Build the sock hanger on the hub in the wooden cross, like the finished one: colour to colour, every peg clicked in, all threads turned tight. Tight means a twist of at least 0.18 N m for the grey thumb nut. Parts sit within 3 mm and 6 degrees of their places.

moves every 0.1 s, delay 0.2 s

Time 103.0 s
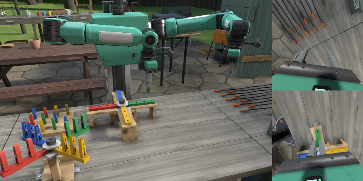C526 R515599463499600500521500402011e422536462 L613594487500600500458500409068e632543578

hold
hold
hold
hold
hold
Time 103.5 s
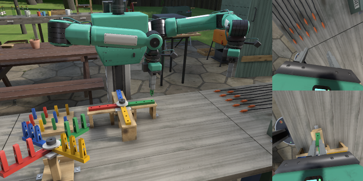C526 R517601463499600500521500402011e424538462 L613594487500600500458500409068e632543578

hold
R497499501
hold
hold
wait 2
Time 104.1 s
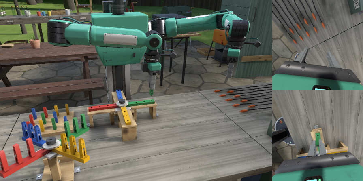C526 R516601463499600500521500402011e424538462 L613594487500600500458500409068e632543578

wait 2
R499509500500501499500
R500517500
R500516500
R499509501
R499504501
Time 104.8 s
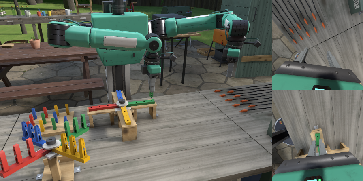C526 R516606463500600500520500402011e424541461 L613594487500600500458500409068e632543578

R499503501
R499509501
R499516501
R498515501
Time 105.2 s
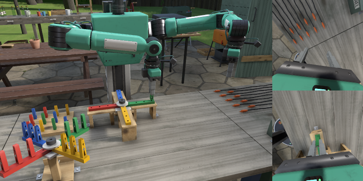C526 R516608463500600500520500402011e424542461 L613594487500600500458500409068e632543578

R498511501
R498507501
R498504501
R498503501
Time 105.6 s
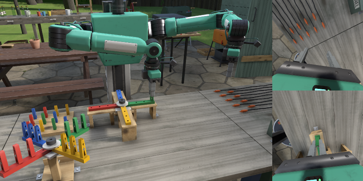C526 R517610463500600500520500402011e424542461 L613594487500600500458500409068e632543578

hold
hold
hold
R498503501500500500515
hold
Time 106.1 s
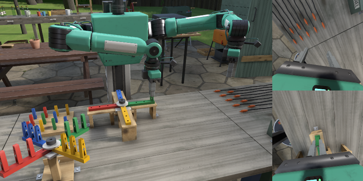C526 R517610463500600500520500402011e424542461 L613594487500600500458500409068e632543578

hold
hold
hold
hold
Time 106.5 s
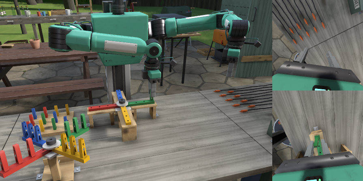C526 R516610463500600500520500402026e424543461 L613594487500600500458500409068e632543578

R499498501
hold
hold
R499486500
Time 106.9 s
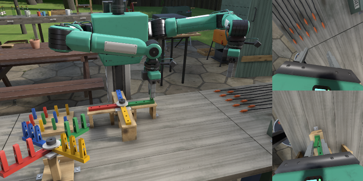C526 R516611463500600500520500402026e424543461 L613594487500600500458500409068e632543578

R497473500500501500500
R488473499500506500500
R477482496500511500503
R463493492500517500500
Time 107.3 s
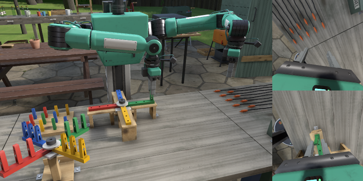C526 R516603463500600500519500402026e422539461 L613594487500600500458500409068e632543578

R452500489500521500500
R447505488500523500500e453498504
R447507489500523500500
R448507489500522501500
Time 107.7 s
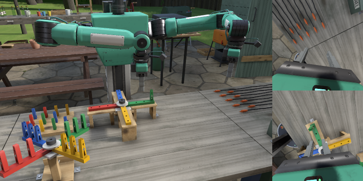C526 R499601458500600500491500400029e403537462 L613594487500600500458500409068e632543578

R448507488500522501500
R447507488500522500500
R447507488500522500500e456503515
R447507489500523500500
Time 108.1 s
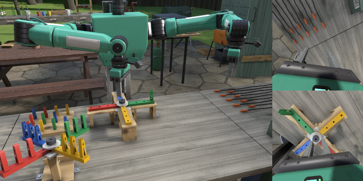C526 R474605452500600500455500411029e382538466 L613594487500600500458500409068e632543578

R448507489500523500500
R447508489500522501500
R447507488500522501500
R447507488500522500500e466505523
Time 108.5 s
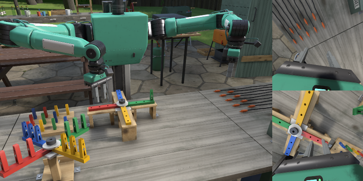C526 R454608447500600500430500429029e363541474 L613594487500600500458500409068e632543578

R448507489500522500500
R448507489500522501500
R448507488500520501500
R451507489500516500500
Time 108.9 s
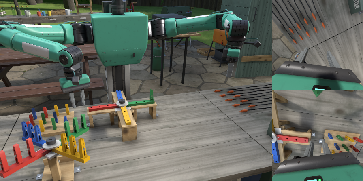C526 R431612441500600500410500456029e348544484 L613594487500600500458500409068e632543578

R457508491499511500500
R471511494
R486513497500501501500
R495509499
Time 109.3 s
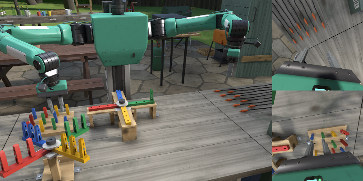C526 R410616435500600499403500476029e338548493 L612594487500600500458500409068e632543578

hold
hold
hold
hold
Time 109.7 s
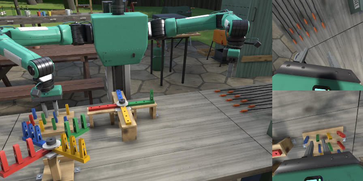C526 R409619435499600500403499476029e338549493 L613594486500600500458500409068e632543578

hold
R501499501e502496498
hold
hold
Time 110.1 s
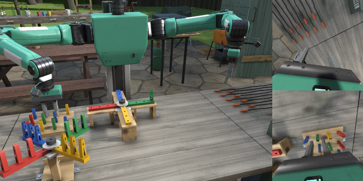C526 R409619435499600500403499476029e338548493 L613594487500600500458500409068e632543578

R500500501
hold
R500501501
R499509501500501499500
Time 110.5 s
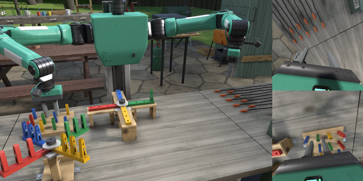C526 R410619435499600500403499476029e339548493 L613594487500600500458500409068e632543578

R499518501500501499495
R498519501
R499516501
R500510501
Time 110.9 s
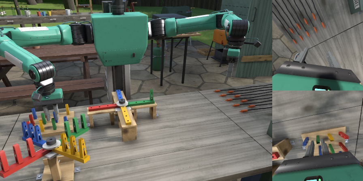C526 R409626435500600500403500477024e339550492 L613594487500600500458500409068e632543578

R500505501
hold
hold
R499499500499500500476
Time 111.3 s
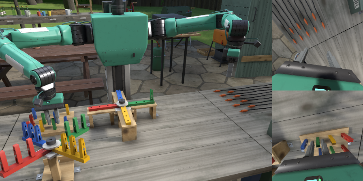C526 R409628435500600500403500477024e339551492 L613594487500600500458500409068e632543578

hold
R500499501500500500500
hold
hold
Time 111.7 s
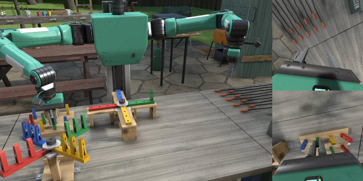C526 R409628435500600500403500477011e339551492 L613594487500600500458500409068e632543578

hold
R502485501
R505469502500499500500
R514458505500493500500e506484496
R523456507500487500500
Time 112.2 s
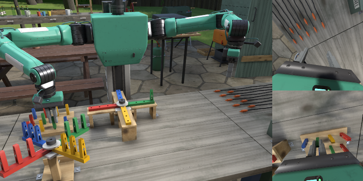C526 R411620435500600500403500475011e339550492 L613594487500600500458500409068e632543578

R535465509500481500500
R543478511501477500500
R548487513501475500500
R551490513500474500500e532488474
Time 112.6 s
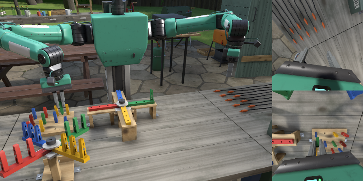C526 R424607439499600500413499452011e345543487 L613594487500600500458500409068e632543578

R552490514500474500500
R553490514500475499500
R552491514500475499500
R552491514500475499500
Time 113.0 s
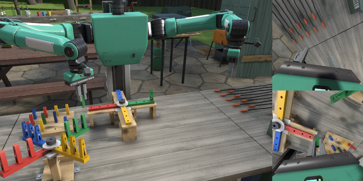C526 R447603445499600500438499422011e360539476 L613594487500600500458500409068e632543578

R552491514500475499500e544493479
R551492513500475500500e546492481
R551493514500474500500e547495483
R552495514500475499500e548498485
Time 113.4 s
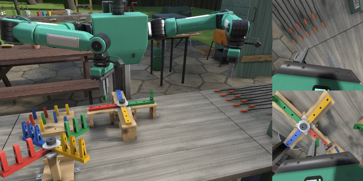C526 R470600451499600500472500404011e379535468 L613594487500600500458500409068e632543578

R552497514500476499500
R551498513500478499500
R549499513500482499500
R543501512500487500500
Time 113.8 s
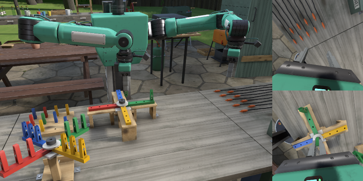C526 R493598457499600500508500400011e401535463 L613594487500600500458500409068e632543578

R531505509500493500500
R517508505
R506506502
R500502501
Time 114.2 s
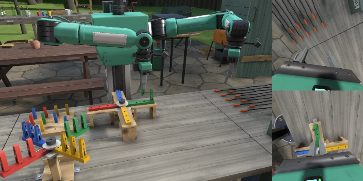C526 R508601461499600500520501402011e415537462 L613594487500600500458500409068e632543578

hold
hold
hold
hold
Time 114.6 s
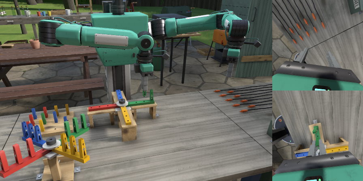C526 R508601461499600500520500402011e416537461 L613594487500600500458500409068e632543578

R498499501
hold
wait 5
R498508500
R498515500
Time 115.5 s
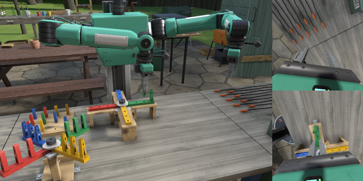C526 R508601461499600500520500402011e416537461 L613594487500600500458500409068e632543578

R499514501
R499508501
R499505501
R498504501
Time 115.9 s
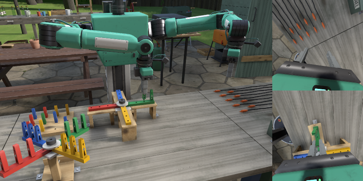C526 R508607461499600500520500402011e416540461 L613594487500600500458500409068e632543578

R498508501
R499514501
R499514501
R499512500
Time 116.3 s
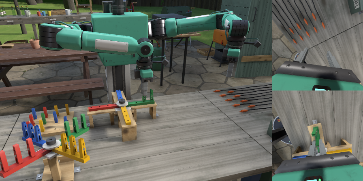C526 R508609461499600500520500402011e416542461 L613594487500600500458500409068e632543578

R499506500501499500500
R499502501
R499501501
hold
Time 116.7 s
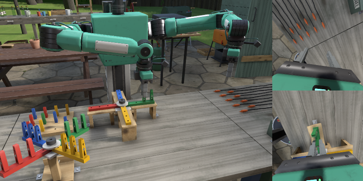C526 R508610461499600500521500402011e416542461 L613594487500600500458500409068e632543578

hold
hold
R499501501500500500515
hold
